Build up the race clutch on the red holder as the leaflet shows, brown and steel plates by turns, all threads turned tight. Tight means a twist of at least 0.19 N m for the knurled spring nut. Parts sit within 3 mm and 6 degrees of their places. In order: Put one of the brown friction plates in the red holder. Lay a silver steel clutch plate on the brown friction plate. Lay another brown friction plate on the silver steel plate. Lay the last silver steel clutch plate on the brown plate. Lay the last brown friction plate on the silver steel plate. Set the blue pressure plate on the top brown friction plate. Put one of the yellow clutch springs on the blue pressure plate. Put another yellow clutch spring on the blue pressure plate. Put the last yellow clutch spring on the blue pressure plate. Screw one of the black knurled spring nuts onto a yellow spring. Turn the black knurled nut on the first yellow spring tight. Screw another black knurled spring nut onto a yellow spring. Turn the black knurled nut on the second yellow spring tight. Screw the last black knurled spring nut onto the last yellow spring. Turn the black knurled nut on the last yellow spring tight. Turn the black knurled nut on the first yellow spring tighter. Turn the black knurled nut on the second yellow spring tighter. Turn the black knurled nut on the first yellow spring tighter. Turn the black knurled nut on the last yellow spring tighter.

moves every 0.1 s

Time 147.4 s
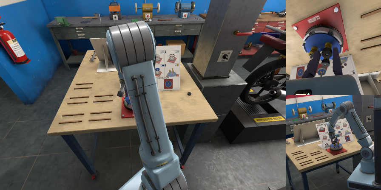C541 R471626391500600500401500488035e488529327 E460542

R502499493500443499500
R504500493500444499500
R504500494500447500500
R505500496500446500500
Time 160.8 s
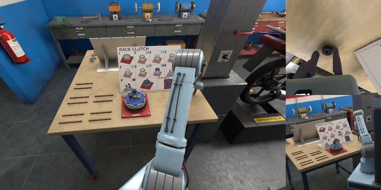C541 R568649426499600500407499536039e535558363 E460542

R500505500
hold
hold
R500500500500500500476
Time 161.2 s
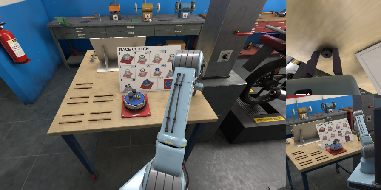C541 R568650426499600500407499536039e535558363 E460542

hold
hold
hold
hold
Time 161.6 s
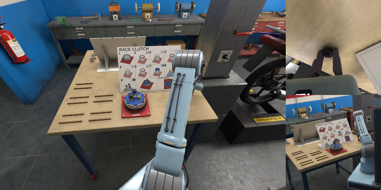C541 R568650426499600500407499536025e535558363 E460542

hold
hold
hold
R496489498500495500500
R491479496500488500500
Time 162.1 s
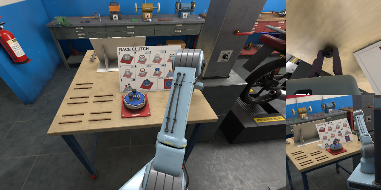C541 R566647426499600500405499531024e535557362 E460542

R479474491500474499500
R467477487500459499500
R460480485500451500500
R460485484500449500500
